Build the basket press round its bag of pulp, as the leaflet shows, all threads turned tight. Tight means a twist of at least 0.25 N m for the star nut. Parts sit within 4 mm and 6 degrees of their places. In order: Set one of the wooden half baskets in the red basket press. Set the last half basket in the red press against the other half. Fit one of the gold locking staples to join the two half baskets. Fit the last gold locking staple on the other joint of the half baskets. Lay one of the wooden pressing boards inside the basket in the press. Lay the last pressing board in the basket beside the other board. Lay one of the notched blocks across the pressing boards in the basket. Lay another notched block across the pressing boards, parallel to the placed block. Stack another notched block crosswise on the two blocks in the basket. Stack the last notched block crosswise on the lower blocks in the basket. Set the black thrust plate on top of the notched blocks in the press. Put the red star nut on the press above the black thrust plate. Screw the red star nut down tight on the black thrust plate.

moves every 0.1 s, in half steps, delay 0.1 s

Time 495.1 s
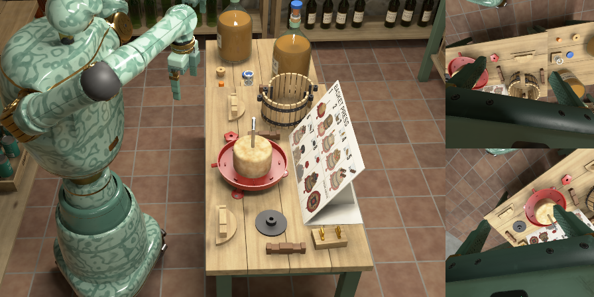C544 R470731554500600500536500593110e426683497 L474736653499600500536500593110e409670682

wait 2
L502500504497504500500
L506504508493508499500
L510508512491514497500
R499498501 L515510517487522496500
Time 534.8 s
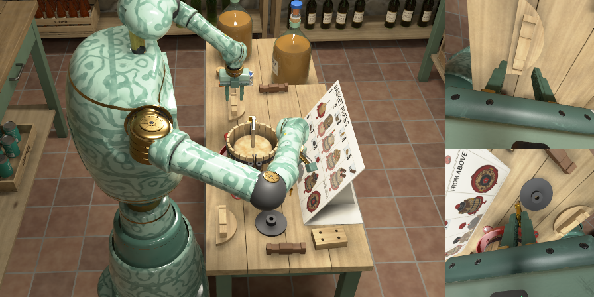C544 R545797518500600500441500420007e522728450 L507820648500600500600500501044e449735678

R430452566500440500500
R431454564500444500500
R433460563500446500500
R446478551501456501500
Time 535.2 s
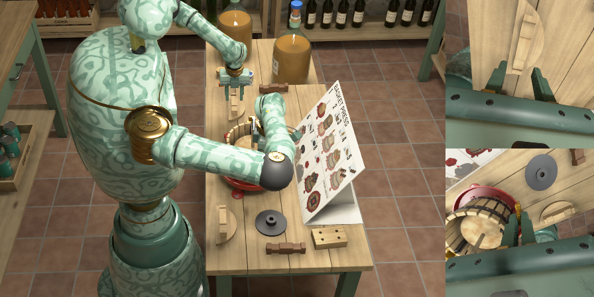C544 R529787533501600500481500402007e527722460 L507820648500600500600500501044e449735678

R462496538500468503500
R481502520500482500500
R495500506
R499498499501500501500
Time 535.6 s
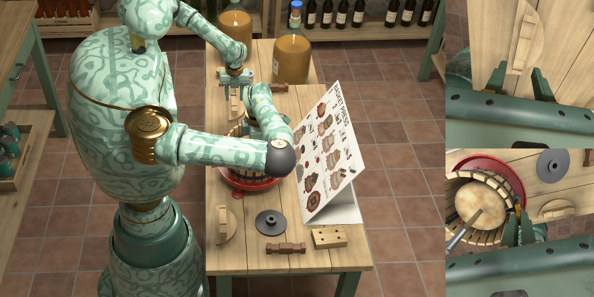C544 R523786540500600500502500400007e529720469 L508820648500600500600500501044e449735678

hold
hold
R499506504 L498514493
R499512507500502500500 L500530486
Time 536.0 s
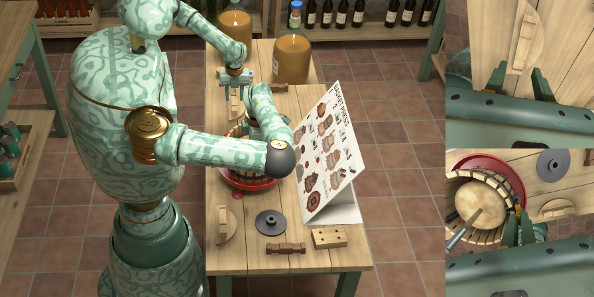C544 R523786539500600500501500400007e529720468 L508820647500600500600500501044e449735678

R500514506 L501542484
R499514501 L500548486
R497518500 L498544493
R497522500 L498534496499500499460
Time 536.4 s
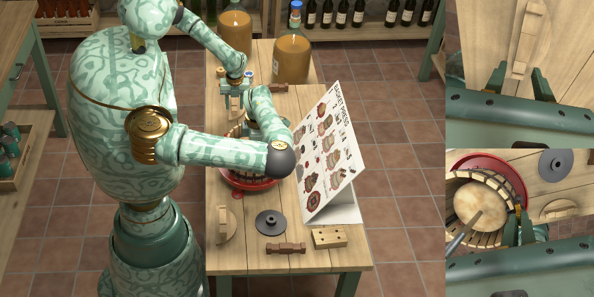C544 R523789540499600500501500400007e530722470 L507830644500600500600500501044e452740676

R500522500 L500518500499500499460
R500520500 L500506500500500500462
R499514499
R500510500
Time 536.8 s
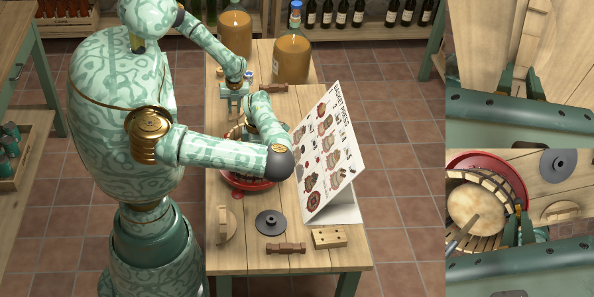C544 R522794540499600500501500400007e529725470 L508833644500600499600500501022e452742675

hold
hold
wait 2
R500502500500500500512
hold
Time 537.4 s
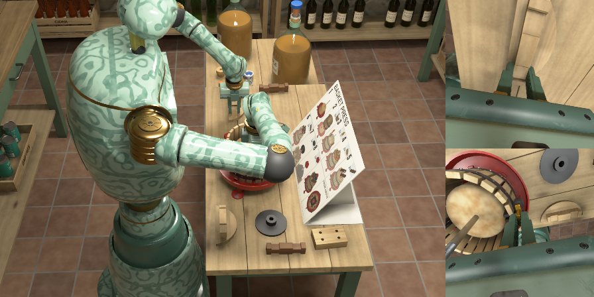C544 R522795540500600500501500400007e529726470 L508833644500600499600500501022e452742675

hold
hold
R500486500 L500492500
R501464501 L500474497
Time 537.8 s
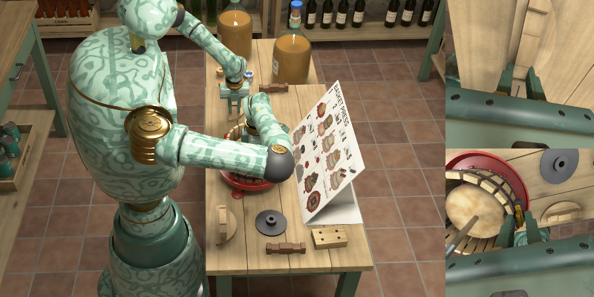C544 R522795540499600500501500400019e529726470 L507833644500600499600500501022e452742675

R493458490500514500500 L508452486500498500500
R476468464500538500500 L519438465
R462500445500562500500 L534432447500498500500
R449540438500584500500 L543430431e553484484
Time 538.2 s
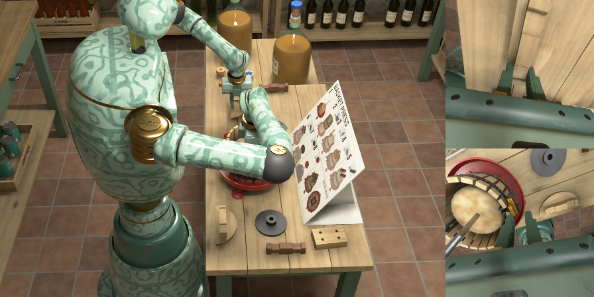C544 R519788536500600500481500402019e529723466 L511823640500600499600500502022e453739675

R442570442499598501503 L547432426500498500500
R440586449499604501500 L550430429500496500500
R439590454500602500511 L550428432500496500500
R439588451500602500500e448580453 L549426433
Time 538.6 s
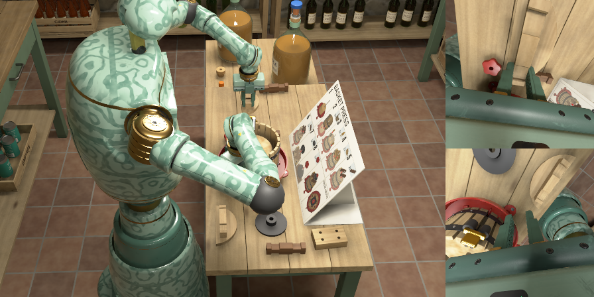C544 R507804524500600500421500439032e523737455 L521808624500600500600500505022e466736671

R448576456501590501512e446564458 L546428431500498500500
R461556469501566501500 L542432427
R475536480499542501500 L536438415
R488514492500518500500 L527448407
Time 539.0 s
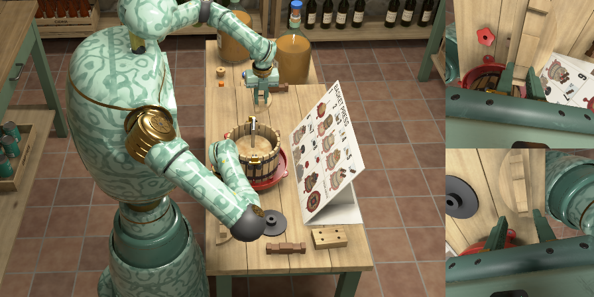C544 R497819515500600500400500494044e512752446 L531793609500600500600500506022e480730663

R497502497500504500500 L520460400
L512472396
L507482391500502500500
L505490389499504499500
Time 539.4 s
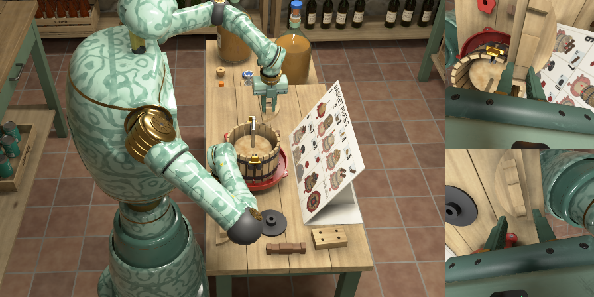C544 R497820515500600500400500499044e510754445 L535785587500600500600500506022e494725649

L498500391499504499500
L488510396500504497500
L480516410500504497500
L476520438500504500500
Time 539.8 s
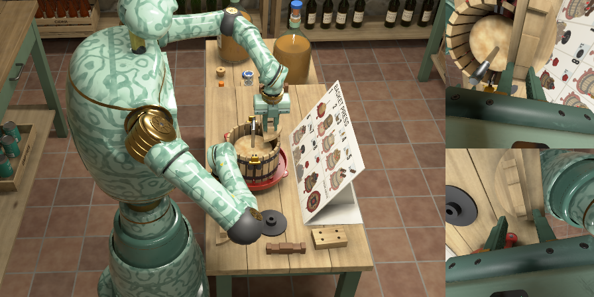C544 R497820515500600500400500498044e510754445 L534786563500600500600500503022e504724631

L479516467
hold
L497500497
hold
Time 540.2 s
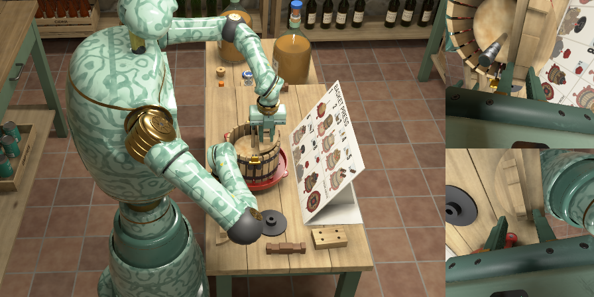C544 R497820515500600500400500498044e510754445 L531789557500600500600500501022e506726624

hold
L499498501
R499502501
R499514504e506502508 L493504499500502500500
R499530507500502500500e508504515 L489508498
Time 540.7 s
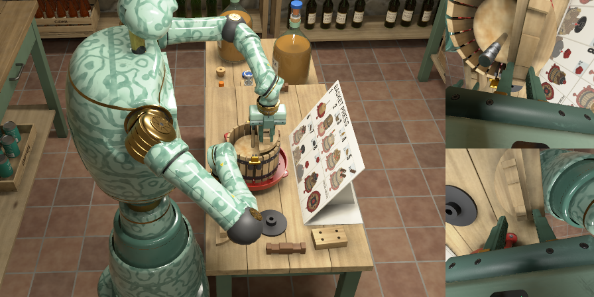C544 R497820515500600500400500498044e510754445 L531789557500600500600500501022e506726624

R500542508e508506518 L493512499
R497548509e506508520 L497514500
R499544504e505508515 L499522501
R499534501500500500460e502508510 L500528500
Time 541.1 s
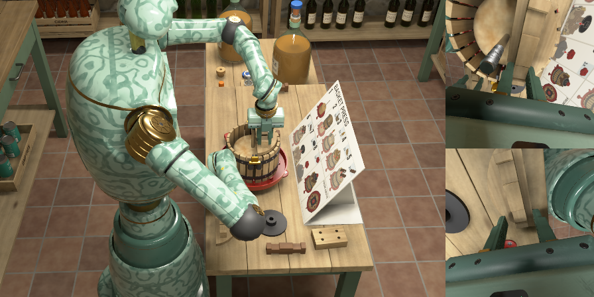C544 R497830516500600500400500499044e512755449 L530792556500600500600500501022e506728624

R500518500500500500460e499504504 L499528499
R500506500501500499473e499500501 L499524499
Re500500500 L499520501
R500502500500500500500 L500512500
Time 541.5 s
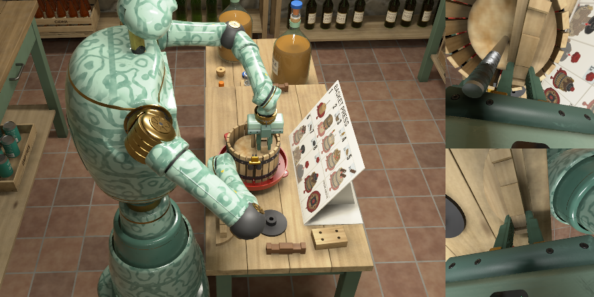C544 R497833516500600500400500499021e512756450 L529798556500600500600500501022e505732624

L500504500
hold
hold
L500500500
L500502500500500500510
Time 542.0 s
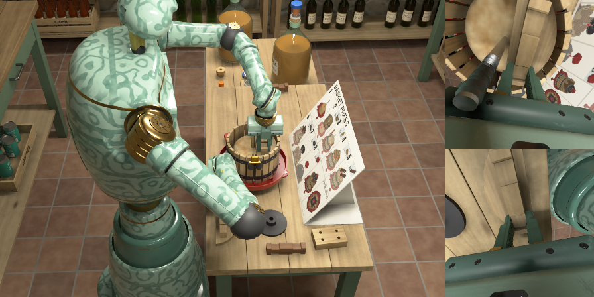C544 R497833516500600500400500499021e512756450 L529799556500600500600500501022e505733624

L500500500500500500508
hold
hold
R500498500 L500496500
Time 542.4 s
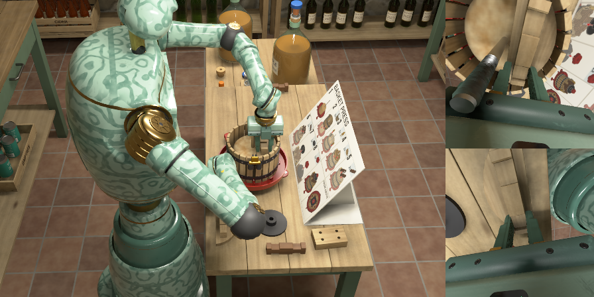C544 R497833516500600500400500499021e512756450 L530800556500600500600500501030e505734624

R500480500500496500500 L497476500
R500454503500488500500 L499456499500504500500
R507428510499464499500 L513450507500516500500
R513412515499440499500 L529458522500532500500
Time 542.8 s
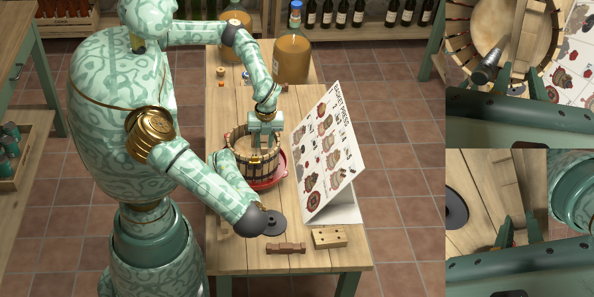C544 R497827517500600500400500492021e513753450 L530793556500600500600500498030e505730624

R518412519500424500500 L543478554500560500500
R519416523500420500500e540422527 L541496582500586500500
R522414523499418499500e538414530 L517500607500592500500
R523408522499418499500e529410525 L492502619501588499503
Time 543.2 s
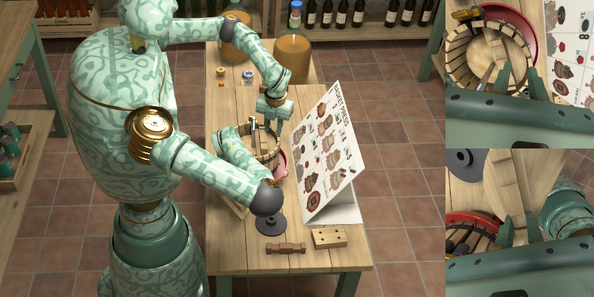C544 R501807521500600501421501439021e522738454 L538789570500600499587500450030e503730631

R522410521500420500500e519414518 L485516618501578499500
R516416521500418500500 L491536612501568501508
R508432521499418499500 L493564598501562501500
R498446523499418499500 L487588584503558500505
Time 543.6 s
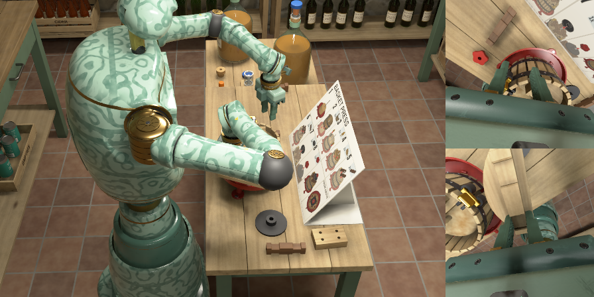C544 R505789526500600501471501404021e527720459 L536795595500600499546500411038e491737650

R485466524500418500500 L476600566501550499500
R478480526500418500500 L468598552500546500500
R475492526500418500500 L470578538500536500500
R477500528500418500500 L481554526501524499500
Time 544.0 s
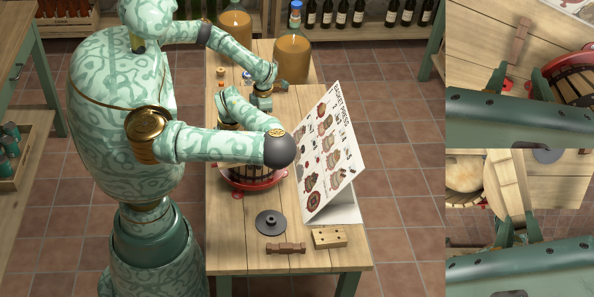C544 R502782532500600500532500405021e529710466 L530816609499600500511500401043e479749657

R481504532500418500500 L490526513501512499500
R488504539501418499500 L496508504500504500503
R504504548503420500500 L500500500
R521506556501420501500
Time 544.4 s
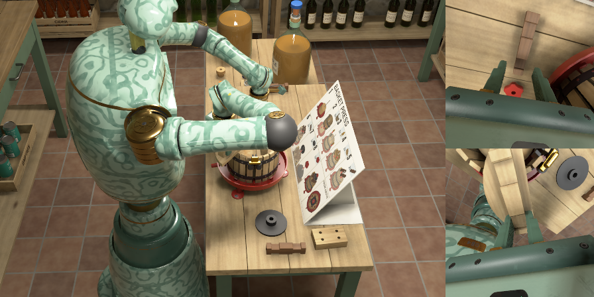C544 R499783540500600500581500442021e530706478 L529821611500600500503500400046e475752658

R546512562500424500500
R561518563501432499500
R555520549501452499500
R541518533501470499500
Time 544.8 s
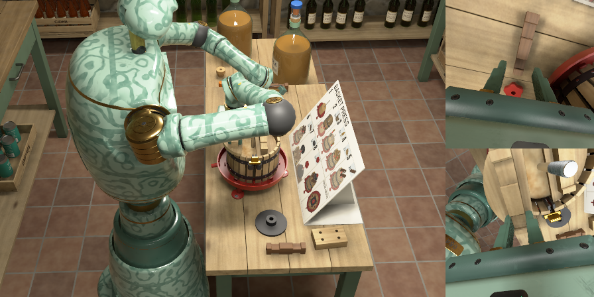C544 R509787553499600499600501492021e530705489 L529821611500600500503500400046e475752658

R520510514501486499500
R506502503
hold
R500498500501500499500
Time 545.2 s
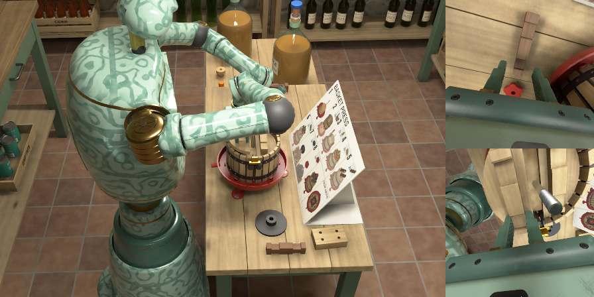C544 R513789556500600499600500501021e530706492 L529821611500600500503500400046e475752658

hold
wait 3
R499500499
hold
hold
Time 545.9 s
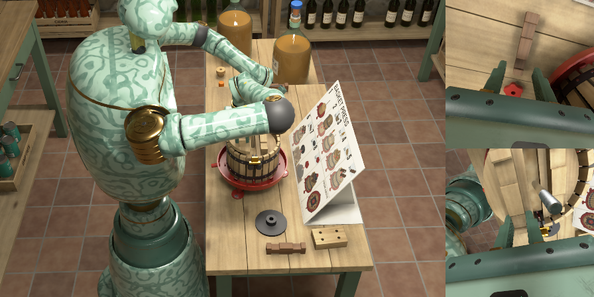C544 R513789556500600500600500501021e530706492 L529821611500600500503500400046e475752658

R499498499
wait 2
R504502501 L494514497
R509504503500502500500 L490530496
R506508503 L487542496
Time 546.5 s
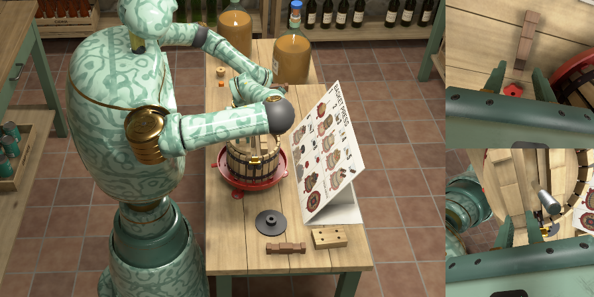C544 R514789556500600500600500501021e530706492 L528823611500600500503500400046e475753658

R501514501 L491546497
R499522499 L494542497
R499526499 L497532497501500499460
R497528500 L499518499501500499460
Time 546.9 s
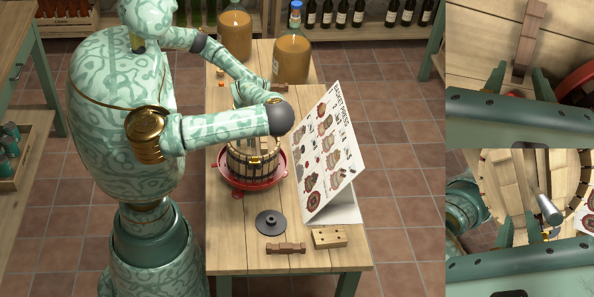C544 R514793556500600500600500500021e530708493 L526833610500600500503500400041e473757656

R499526501 L499506501500500500475
R500518500
R500512500
hold
